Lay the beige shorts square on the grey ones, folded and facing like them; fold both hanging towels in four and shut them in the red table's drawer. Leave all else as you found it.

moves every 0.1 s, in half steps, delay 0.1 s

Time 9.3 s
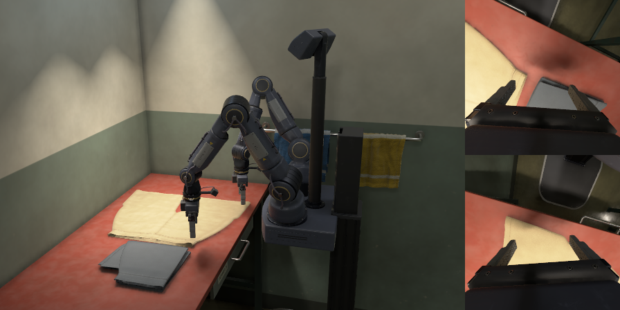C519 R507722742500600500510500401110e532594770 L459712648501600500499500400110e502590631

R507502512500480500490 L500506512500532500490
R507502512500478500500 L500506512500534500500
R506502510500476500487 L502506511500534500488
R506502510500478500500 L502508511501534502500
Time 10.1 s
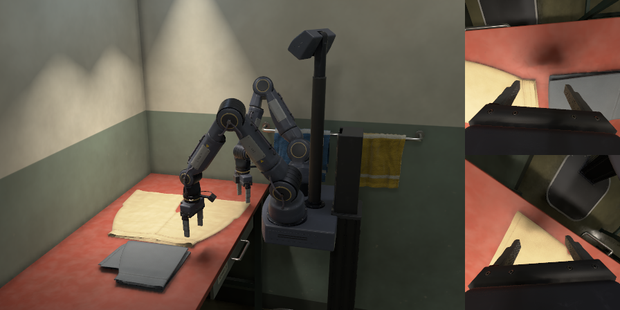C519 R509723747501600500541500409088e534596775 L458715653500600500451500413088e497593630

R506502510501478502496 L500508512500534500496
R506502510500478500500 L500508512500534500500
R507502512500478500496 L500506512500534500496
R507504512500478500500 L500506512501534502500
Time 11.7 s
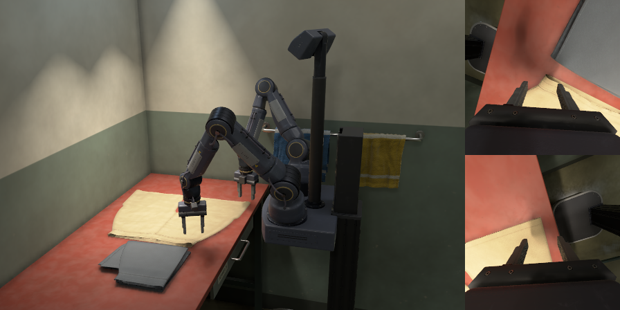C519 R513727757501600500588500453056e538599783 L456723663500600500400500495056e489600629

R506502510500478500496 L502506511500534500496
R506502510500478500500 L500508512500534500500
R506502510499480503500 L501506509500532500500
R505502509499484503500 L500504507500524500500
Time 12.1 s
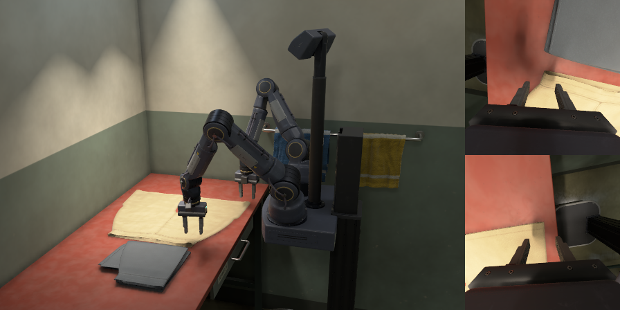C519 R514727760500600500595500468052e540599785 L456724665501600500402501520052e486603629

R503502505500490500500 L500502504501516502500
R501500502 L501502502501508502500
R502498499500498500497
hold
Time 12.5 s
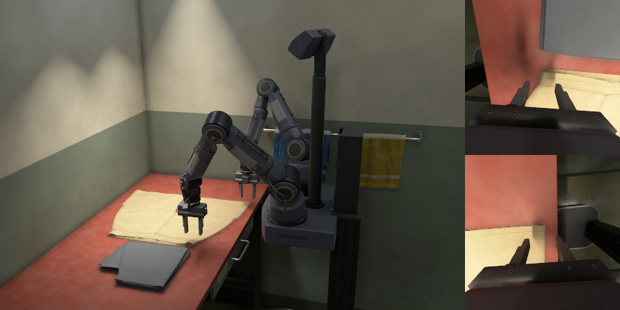C519 R514728760500600500596500473052e541600786 L456725666500600500404500528052e486603629

hold
hold
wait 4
L503496501
R503498498
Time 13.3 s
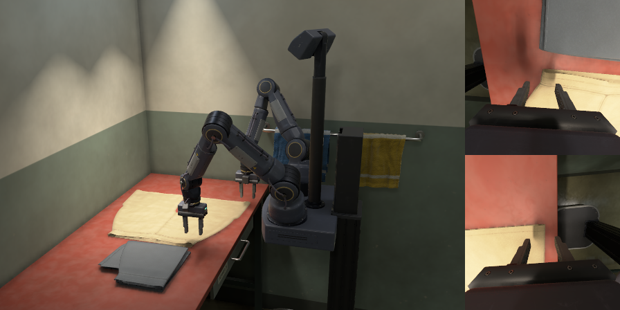C519 R514728760500600500596500473049e541600786 L456725666500600500404500527052e486603629

hold
hold
hold
R503502501 L502504499500500500497
R503506501 L501510497
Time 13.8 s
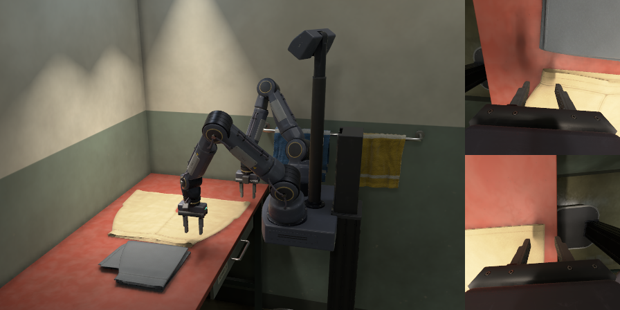C519 R514728760500600500596500473049e541600785 L456725666500600500404500527052e486603629

R504512502 L501516497
R504514502 L501522497
R505516501 L501524497
R504518500500500500497 L499524498
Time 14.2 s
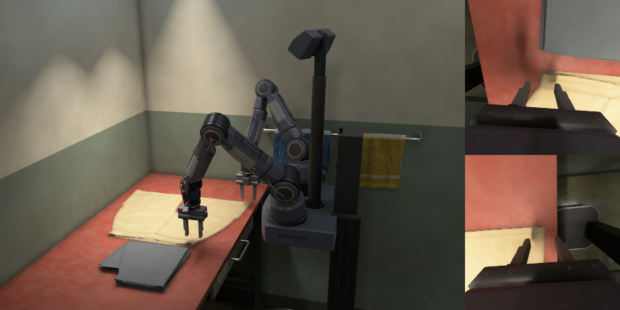C519 R515731761500600500596500473049e538601786 L456730665500600500404500527049e483606631

R503518501 L499522498
R503518501 L499522498500500500497
R503520501 L501522497
R502520499 L502522499
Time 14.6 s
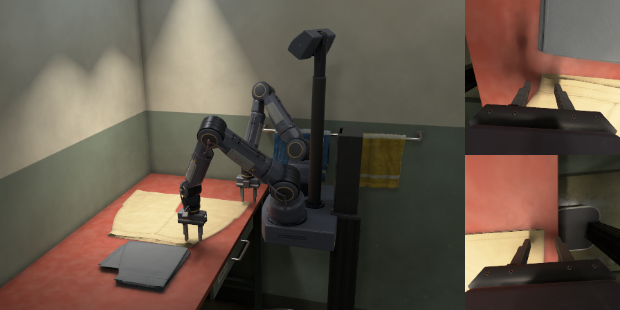C519 R515735761500600500596500473046e534604786 L456735665500600500404500527049e480609632

R502518499 L502518499
R503512501 L502512499
R502506499 L502506499
hold
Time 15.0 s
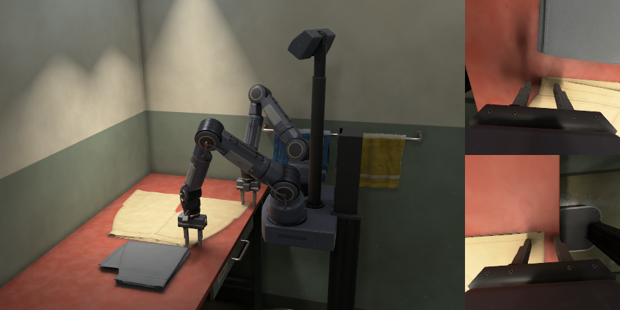C519 R515738761500600500596500473046e531607786 L456738665500600500404500527046e479611633

R502500499
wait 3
R502502499 L502502499
R502504499 L502504499
R502504499 L502506499
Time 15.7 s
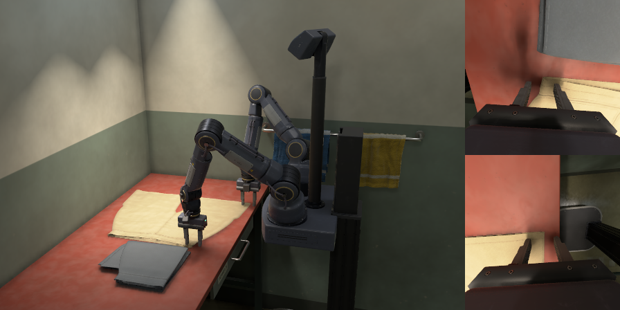C519 R515738761500600500596500473046e530607786 L456738665500600500404500527046e478611634

R502504499 L502506499
hold
R502504499 L502506499
hold
hold
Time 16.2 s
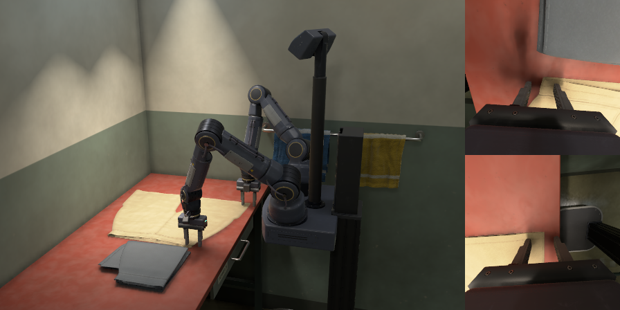C519 R515738761499600500596501473046e530607786 L456738665500600500404499527045e478611634

R500504500500500500494 L500506500499500498495
R497504499500500500488 L498506501499500498489
R496504500 L497504502
R494504501499500498483 L496504500500500500485
L500504500
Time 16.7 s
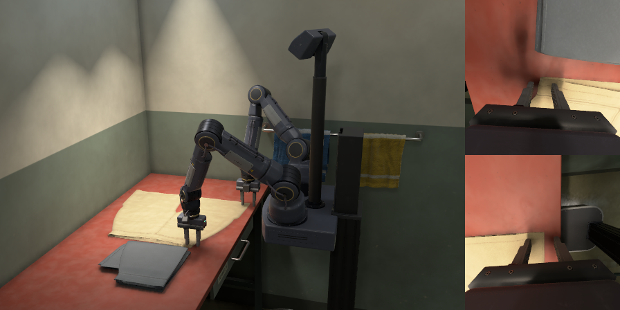C519 R514738761499600500596501473042e530607786 L454738666499600500404499527029e478612634

R500504500501500497488 L500504500499500498494
R500504500 L497504499
R498504501499500498493 L499504498499500498494
R497504502 L497504499
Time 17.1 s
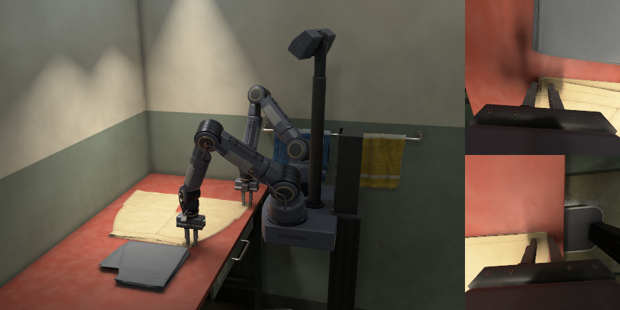C519 R513738762500600500596500473018e530608786 L453738666499600500404499527017e478612634

R498504501500500500493 L497504499499500498494
R497504502 L496504500
R498504501499500498497 L496504500500500500496
R496504500 L496504500
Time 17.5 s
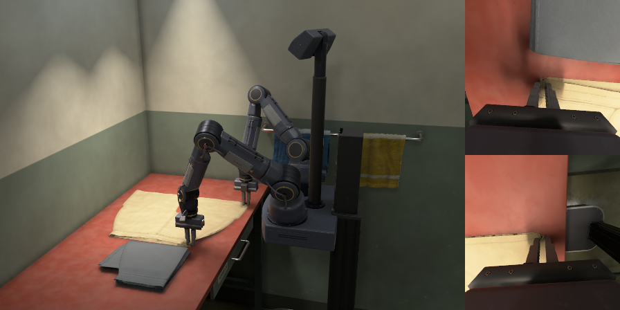C519 R512738762499600500596501473006e530608787 L452738666500600500404500528009e477613634

R497504502500500500495 L496504500500500500495
R497504502 L496504500500500500495
R497504502 L496504500
hold
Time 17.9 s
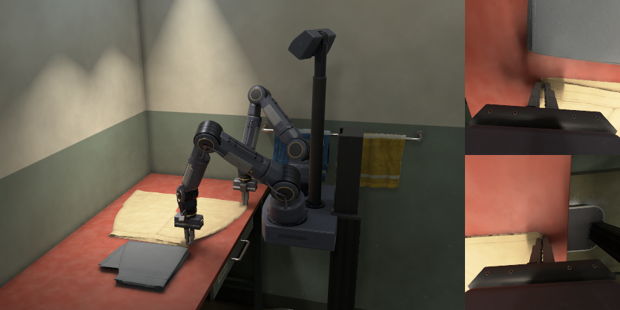C519 R511738762500600500596500473002e530608787 L452738666500600500404500528008e477613634

hold
hold
R497490502 L497494499
R491476505 L496486500
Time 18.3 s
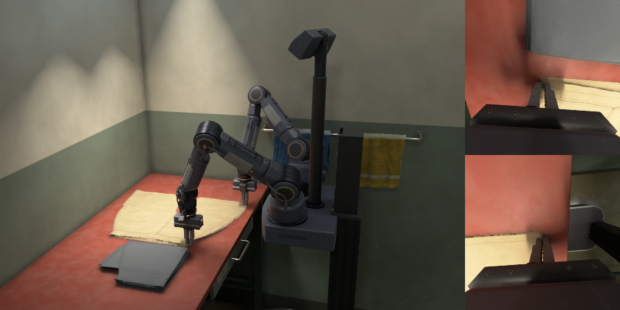C519 R511738762500600500596500473002e531607787 L451738666500600500404500528008e477613634

R487456505 L494474501
R482442506 L494464501
R478438506 L492460502
R475440508 L489462502
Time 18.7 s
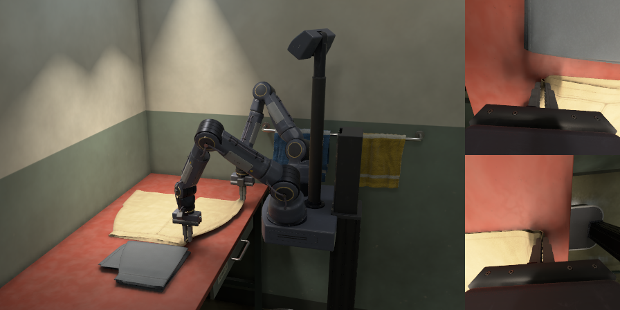C519 R507728763500600500596500473002e540601787 L450732667500600500404500528008e480609632

R474442506 L489464502
R472442507 L488466503
R468442510 L488468503
R467444511 L485468502
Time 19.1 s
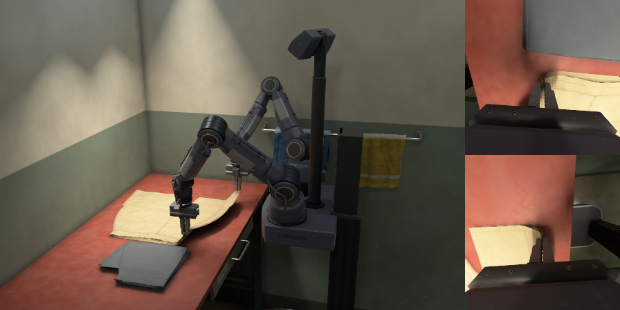C519 R501716765500600500596500473002e547597786 L447725668500600500404500528008e482607630

R464446510 L486468504
R462448511 L484470505
R460450510e500500504 L484470505
R458450511 L484472505
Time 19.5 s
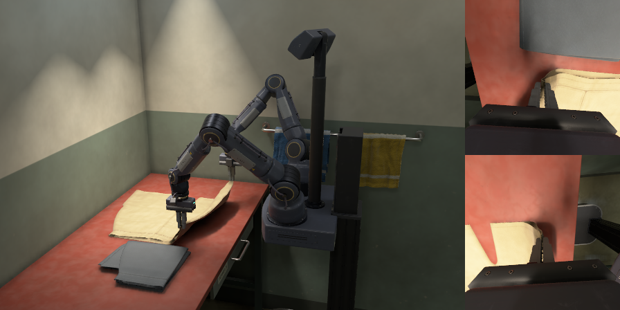C519 R493705768500600500596500473002e550595785 L443719669500600500404500528008e484605629

R458452511 L481474504
R458454511 L483476503
R456454512 L483478503
R456456512 L482480506
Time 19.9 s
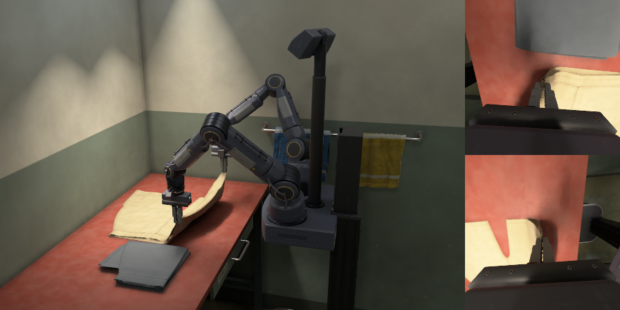C519 R483695770500600500596500473002e548595785 L439713670500600500404500528008e484604629

R454458513 L482480506
R451458515 L480480505
R450460514 L480482505
R452462513 L480484505
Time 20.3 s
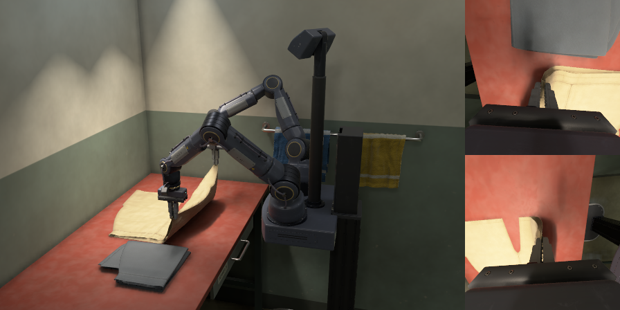C519 R473686773500600499596500473002e544597785 L435709671500600500404500528008e484605630

R461470512 L484488505
R473478509 L489492502
R486488504
hold
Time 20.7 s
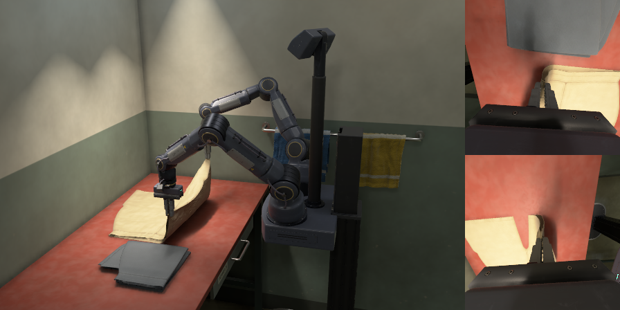C519 R465680775500600499596500473002e540599785 L431707672500600500404500528008e483606630

L502498499
R503498501
hold
hold
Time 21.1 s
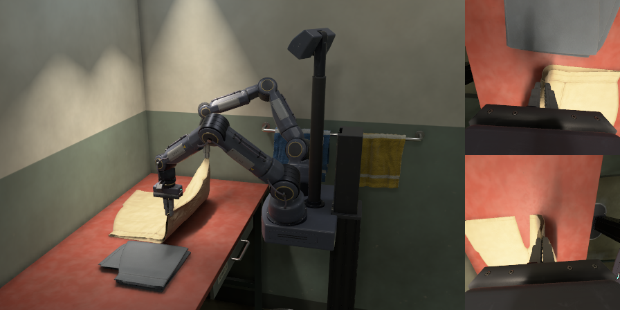C519 R464680776500600500596500473002e540599785 L431707672500600500404500528008e483606630

hold
hold
hold
hold
hold
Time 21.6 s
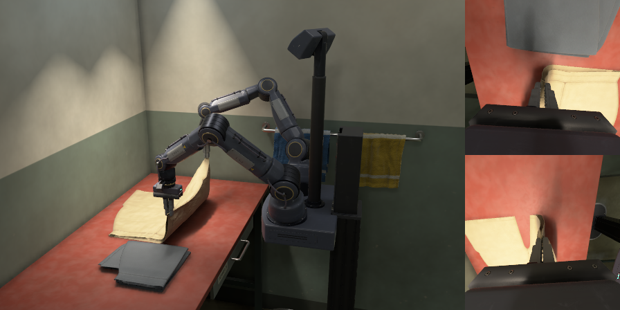C519 R464680776500600500596500473002e540599785 L431707672500600500404500528008e483606630

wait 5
B506500500
B518500500
B533500500
B544500500
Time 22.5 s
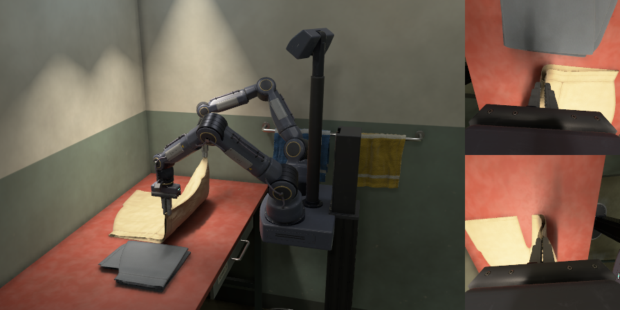C519 R458680777499600500596501473002e532599787 L425707674499600500404499528008e476606633

B552500499
B557500499
B559500500
B555500500
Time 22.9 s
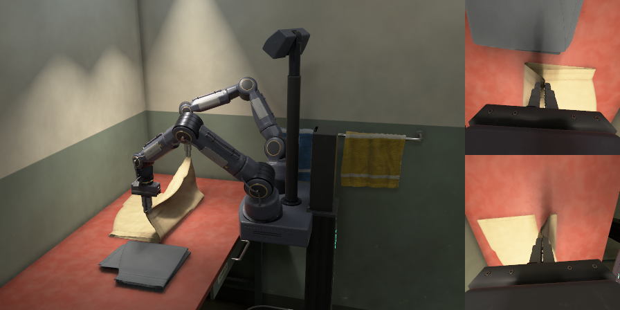C519 R435680784500600500596500473002e510599793 L402708681500600500404500528008e453606639

B549500500
B537500500
B525500500
B511500500
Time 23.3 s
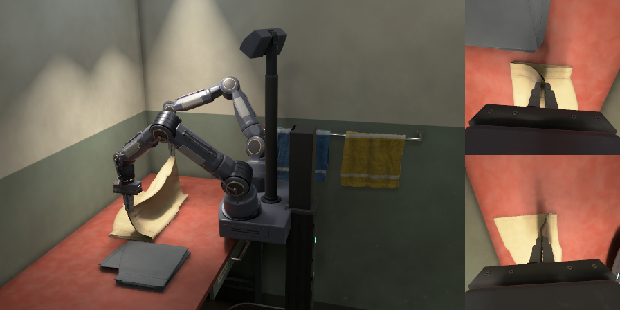C519 R419680789500600500596500473002e495599798 L386707685500600500404500528008e438605643

hold
hold
hold
hold
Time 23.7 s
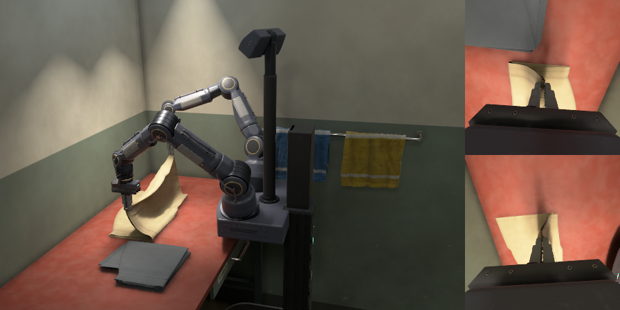C519 R419680789499600500596500473002e494599798 L386707685500600500404500528008e437605643

hold
hold
hold
hold
hold
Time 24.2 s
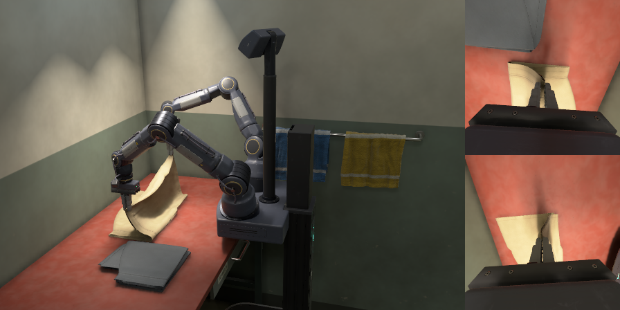C519 R418680789500600500596500473002e494599798 L385707685500600500404500528008e437606644

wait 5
R488504503501500502500 L496502500
R474510506502500503500 L492508502
R458518511502500508500 L486514504
R449522516503500510500 L481516504
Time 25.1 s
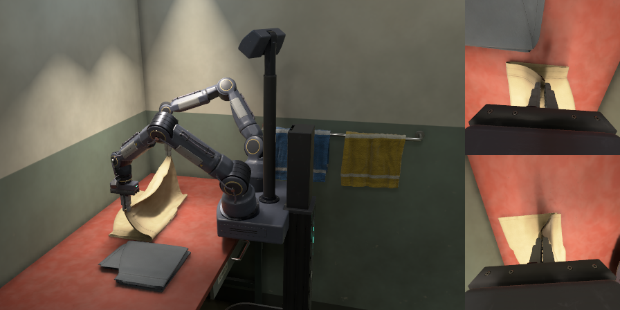C519 R413682790497600500596503473002e490602798 L383709686500600500404500528008e435608644

R445528517503500510500 L480518505
R445530517503500510500 L481518504
R448530515504500511500 L484518505
R450532514504500511500 L484518505
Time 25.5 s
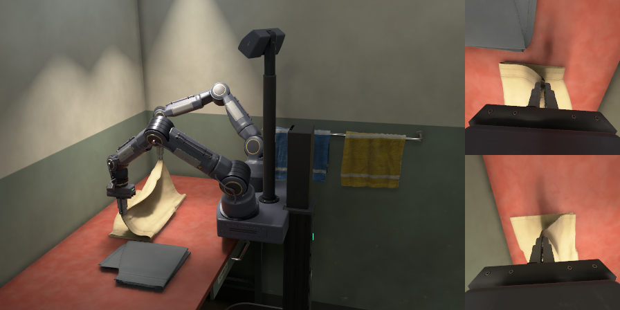C519 R401689794491600503596510473002e482608799 L379713687500600500404500528008e432612646

R450536514504500511500 L484520505
R453538514503500510500 L484518505
R454540513502500508500 L486518504
R456542512502500508500 L488518503
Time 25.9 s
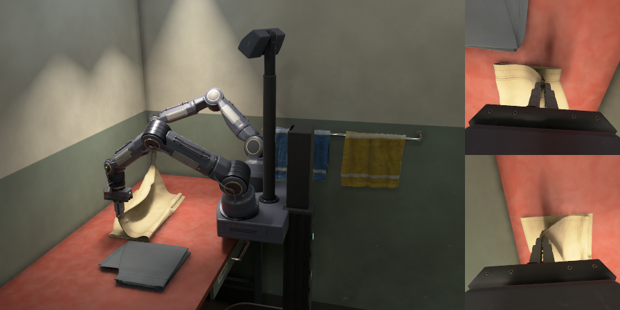C519 R391697797485599505595516473002e475615799 L375717688500600500404500528008e429616648

R458546511502500508500 L486520504
R461548512502500508500 L488520503
R462548511502500508500 L488520503
R466548509502500508500 L489520502
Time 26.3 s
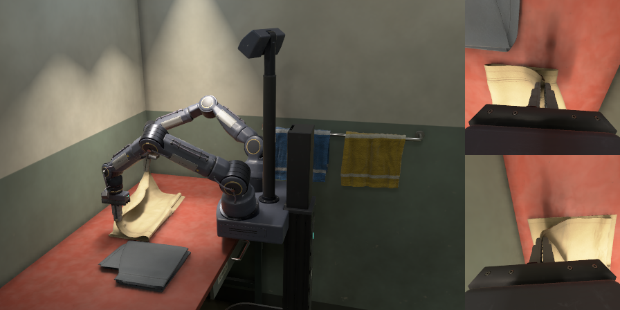C519 R381708799480598506594521473002e468624798 L372722689500600500404500528008e426621650

R470550509501500506500 L490518503
R473554509 L492518502
R476556507 L492518502
R478556506 L493518500
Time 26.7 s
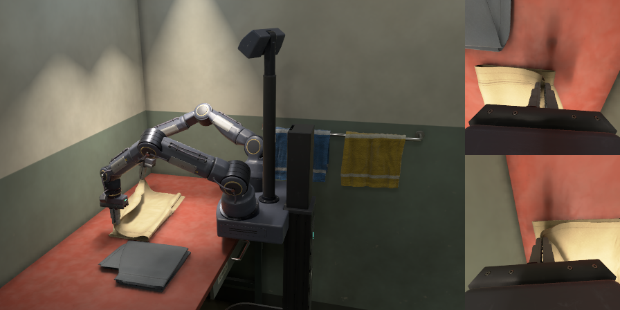C519 R375720801477597506594523473002e462634797 L370726690500600500404500528008e424624652

R484546505 L494514501
R492532502 L496508500
R498516501 L500504500
R500506500501500502500
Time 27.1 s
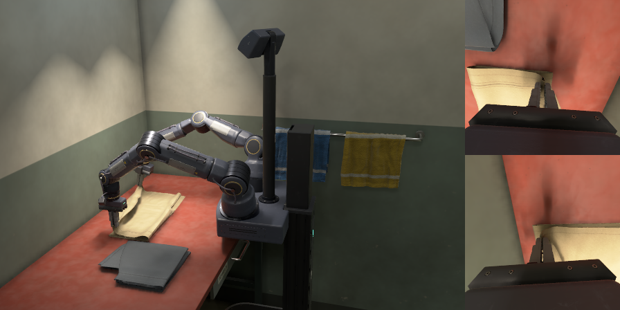C519 R372727802477597506593524474002e459641796 L369729690500600500404500528008e423627652

hold
hold
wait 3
R505498497 L503498498
R510498497 L508498498 B503500500
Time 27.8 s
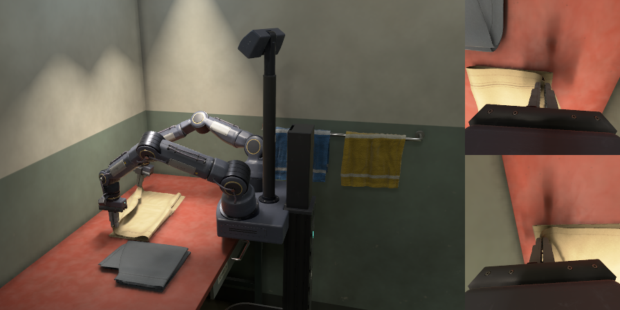C519 R372728802477597507593524474002e459641796 L369729690500600500404500528008e423627652

R511498496 L513498495 B505500500
R514498496 L516498492 B508499499
R521498492e509492511 L520498490 B510499499
R524496493 L523496491 B512499499
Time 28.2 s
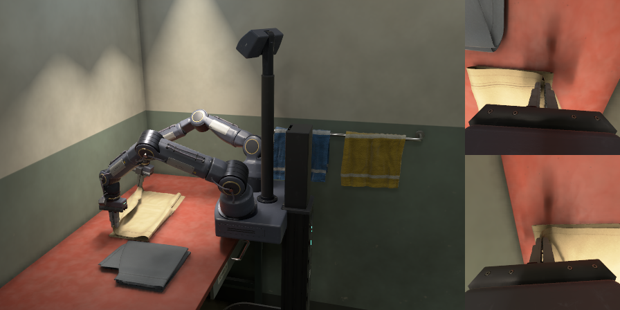C519 R373727802477597507593524473002e458638798 L369729690500600500404500528008e421624652

R526498489 L527498491 B513500500
R528498488 L531498489 B514500500
R531498486 L532498488 B516499499
R531498489 L532500488 B516499499
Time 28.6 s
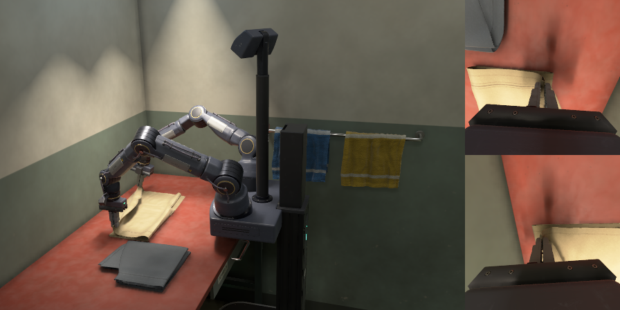C519 R373727802477597507593525473002e456633802 L369729690500600500404500528008e417621652

R529500490 L531498489 B515499499
R530498487 L530498487 B515499499
R530496487 L528498488500498500500 B514499499
R527498491 L526500489 B513499499
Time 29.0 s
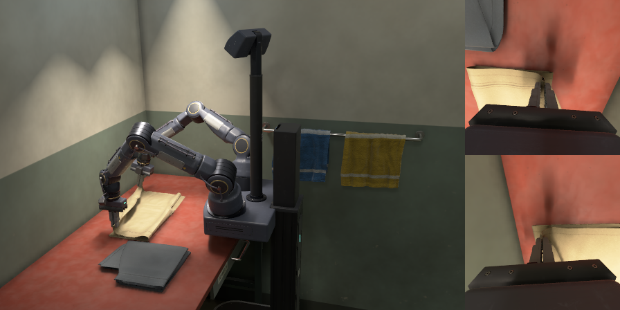C519 R373727802477597507593524473002e453629805 L369729690500600500404500528008e413617653

R523500491 L524498490 B512499499
R519498493 L521498492 B510500500
R515498494 L516498495 B508500500
R511496496 L511498496 B505500500
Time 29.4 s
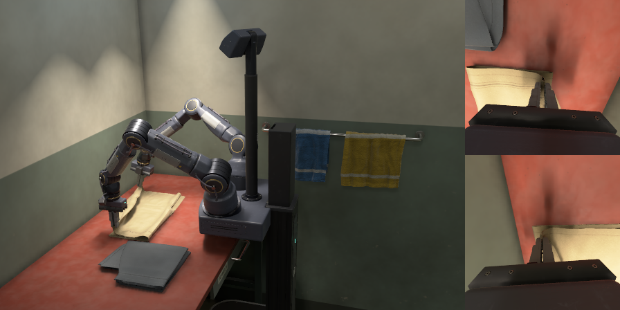C519 R372728802477597507593524473002e451626807 L369729690500600500404500528008e411615653

hold
hold
hold
hold
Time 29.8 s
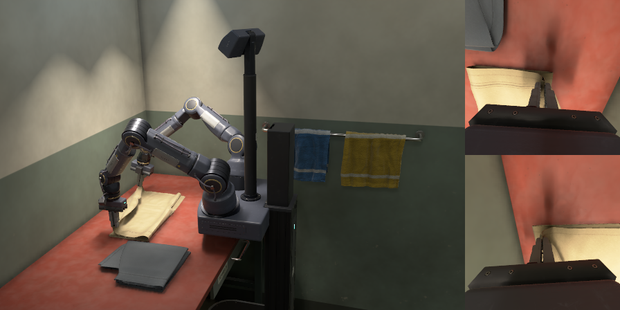C519 R373727802477597507593524473002e450625807 L369729690500600500404500528008e410614653

R500502500499500498500 L500502500499500494500
R500504500499500494500 L500504500496500486500
R498508501498500489500 L499506498493500476500
R498510501497500488500 L499508498493500472500
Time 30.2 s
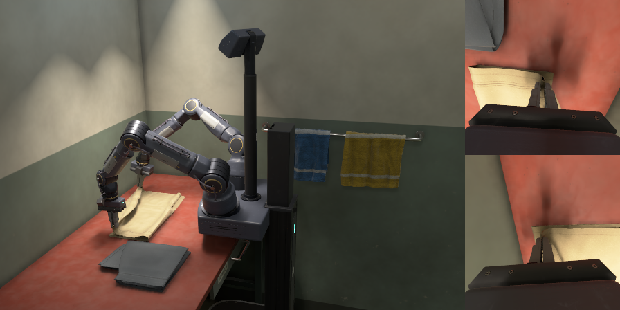C519 R372728802481598506594520473002e449628807 L368730690509600497404510528008e408619654

R498512501496500486500 L497508499490500468500
R499512503496500486500 L498508501490500468500
R497512502496500486500 L498506501490500468500
R498512501496500486500 L500506500490500468500
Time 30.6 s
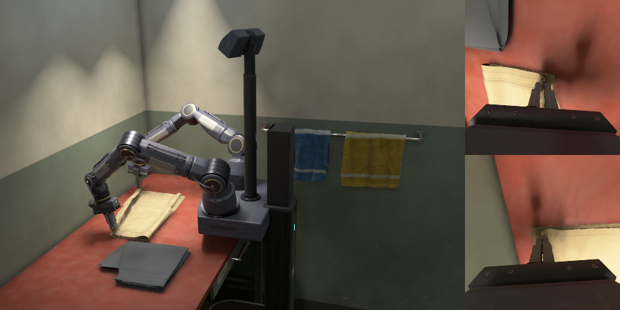C519 R371731803491600503596509472002e445634806 L367732690532594491409533526008e402631659

R498512501496500486500 L498506501490500468500
R499510503496500486500 L497506499491500470500
R501508502496500489500 L499504498493500476500
R500506500498500492500 L502502499494500482500
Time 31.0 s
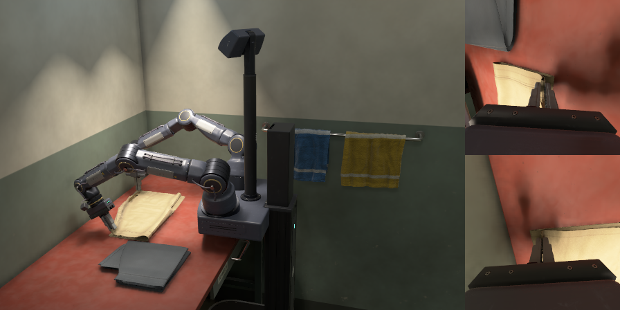C519 R371734803501600500596499472002e441641804 L367733690552584485419554523008e398646667

R502502499500500496500 L503498501497500490500
hold
hold
hold
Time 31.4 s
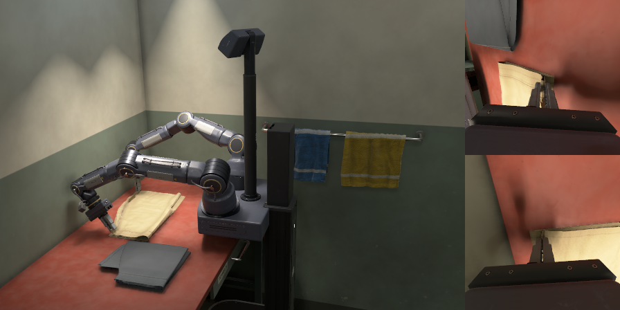C519 R371734803503600499596497472002e440643803 L367733691555582484421557522008e398650669

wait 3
R500498500500500500510 L502498499500500500510
R500498500500500500521 L500496500500500500515
L500494500
R502500499500500500533 L500494500500500500527
L500494500
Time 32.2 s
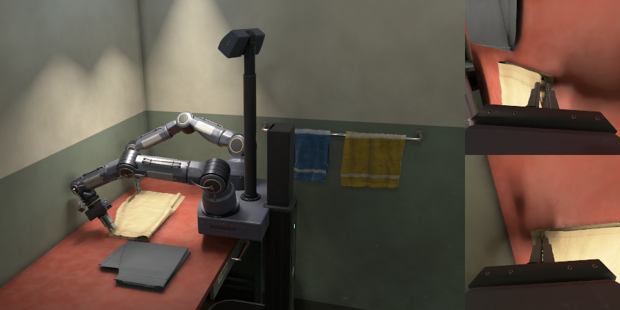C519 R370734803503600499596497472002e440643803 L366732691555582484421557522023e398650669

R500498500 L500494500
hold
R502498499
L502498499
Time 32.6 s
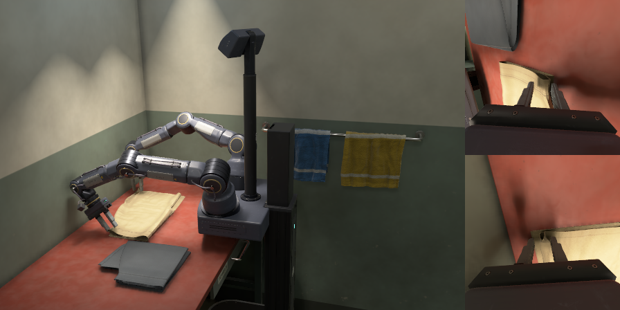C519 R370734803503600499596497472035e440643803 L366732691555582484421558522035e398650669

hold
hold
hold
R502488499501500502503 L499490498
R502478499500500504506 L496478500501500502506
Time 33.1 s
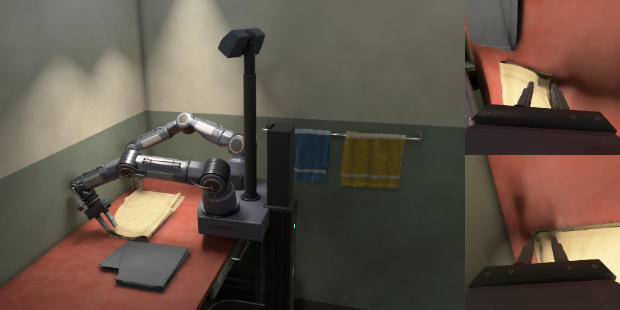C519 R370734803503600499596497472035e440643803 L365731691555582484421558522035e398650670

R502466499501500506500 L492466502502500503500
R502458499501500506510 L493462504501500506509
R505454497502500508500 L494460506503500512500
R510456494502500508503 L498462508505500520504
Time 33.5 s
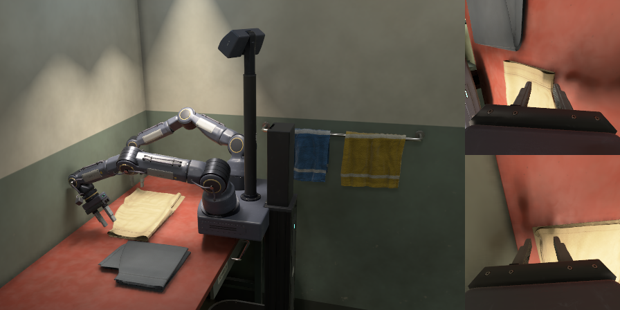C519 R370726803498600501596502472045e443635804 L363724692551585485419553523044e399643668

R517456490502500508500 L501462509508500525500
R520460486502500508500 L502466508508500525500
R519468489501500506500 L501474506507500519500
R515478491500500504500 L501480506504500514500
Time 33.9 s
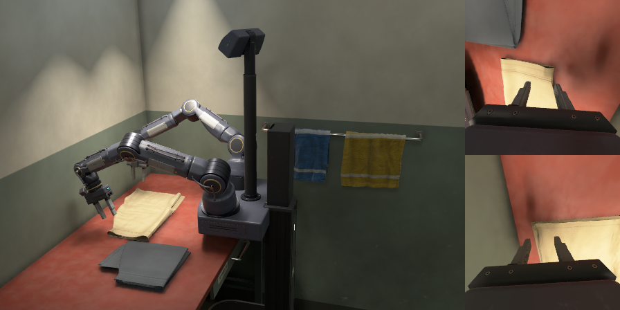C519 R373718801493600502596508472048e449626805 L363717694536593490411537526048e403628663

R510488494 L502490503502500508500
R505494497501500502503 L503494501501500502503
hold
L502500499500500500500
